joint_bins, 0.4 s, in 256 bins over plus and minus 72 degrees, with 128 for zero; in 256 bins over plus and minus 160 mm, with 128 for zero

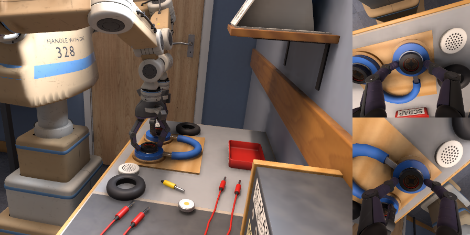R joints 103 -1 -117 92 -62 10 -35, 367 -69 39, 0 0 -100, -79 -61 0, 56, tips 0 -36 146, 0 36 146. L joints 104 -2 -118 92 -62 10 84, 365 67 39, 0 0 -100, 17 98 0, 55, tips 0 36 145, 0 -36 146. Torso joints 442. Base. Camera 557 -835 419, -14 93 -34, 98 17 6

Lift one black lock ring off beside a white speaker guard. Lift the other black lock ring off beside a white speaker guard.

121 131 139 126 116 121 206 114 128 128 128 128 128 128 136 123 115 130 143 134 51 113 128 129 129 128 128 128 128 128 128 128
